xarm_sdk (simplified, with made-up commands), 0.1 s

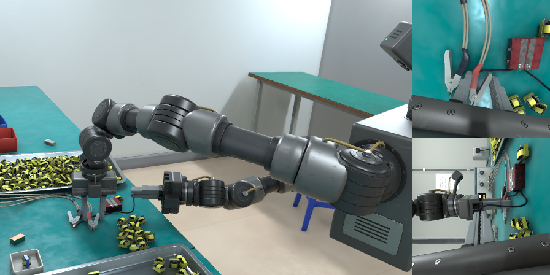R 621 317 82, 65 76 0, 17 -15 -97, 2. L 685 406 15, 5 -3 -100, -53 -85 0, 33. Camera -201 1034 614, 61 -73 -32, -74 -66 10
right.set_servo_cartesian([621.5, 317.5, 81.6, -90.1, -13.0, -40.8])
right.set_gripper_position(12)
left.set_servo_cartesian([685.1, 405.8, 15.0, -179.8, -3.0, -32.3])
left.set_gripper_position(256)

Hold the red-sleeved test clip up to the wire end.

right.set_servo_cartesian([621.3, 317.6, 81.7, -90.2, -13.0, -40.8])
right.set_gripper_position(3)
left.set_servo_cartesian([684.8, 405.0, 15.1, -180.1, -2.9, -32.2])
left.set_gripper_position(219)
